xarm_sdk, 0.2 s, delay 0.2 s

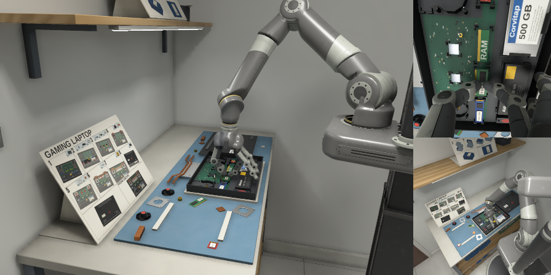R 510 57 50, 0 0 -100, -97 -24 0, 3, tips 0 -14 175, 30 112 166, 0 12 177, -30 114 165. Base. Camera 40 1160 593, 43 -84 -32, -89 -46 2
arm.set_servo_cartesian([510.4, 57.4, 49.5, 180.0, 0.0, -75.8])
arm.set_gripper_position(15)
arm.move_thumb(0.0, -13.8, 175.2)
arm.move_index(30.3, 112.2, 165.9)
arm.move_middle(0.0, 12.2, 177.4)
arm.move_ring(-30.3, 114.4, 165.3)
base.move(0.0, 0.0, 0.0)

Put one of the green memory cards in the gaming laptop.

arm.set_servo_cartesian([509.9, 57.5, 43.4, 180.2, 0.1, -75.8])
arm.set_gripper_position(0)
arm.move_thumb(0.0, -10.1, 173.5)
arm.move_index(30.3, 120.5, 160.2)
arm.move_middle(0.0, 3.7, 174.6)
arm.move_ring(-30.3, 121.2, 160.4)
base.move(-0.1, 0.0, 0.0)
